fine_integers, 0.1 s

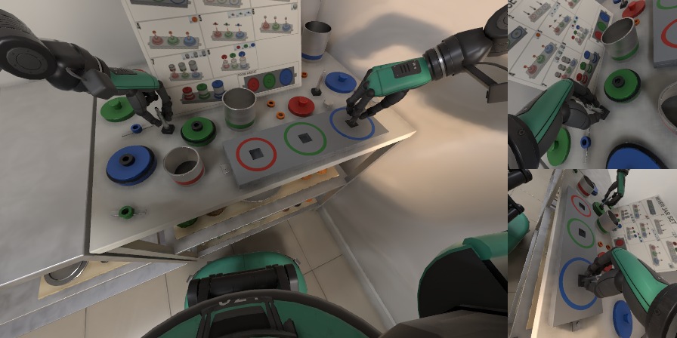R 473 -332 55, 15 2 -99, 19 98 5, 7, tips 15 35 125, 24 56 126, 7 58 126, -10 41 62, -22 40 56. L 523 159 44, 1 -1 -100, -79 62 -1, 10, tips 15 -34 125, 24 -58 126, 6 -59 126, -10 -40 66, -22 -39 60. Base. Camera 183 -11 350, 48 -10 -87, -14 -99 4
47347,-33205,5509,2968,29742,600,742,1536,3459,12481,2397,5573,12588,660,5830,12594,-983,4085,6195,-2179,3950,5602,52255,15915,4394,-13696,28251,-153,956,1533,-3362,12480,2381,-5784,12592,582,-5853,12582,-999,-3981,6560,-2162,-3894,5986,0,0,0

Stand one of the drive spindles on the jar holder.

47371,-33208,5770,2971,29742,596,1778,1536,2859,12481,2397,6373,12588,660,6430,12594,-999,4071,6232,-2079,3950,5702,52246,15909,4409,-13691,28254,-153,450,1533,-3562,12380,2372,-5534,12576,581,-5624,12572,-1008,-3994,6609,-2191,-3892,5955,0,-4,2
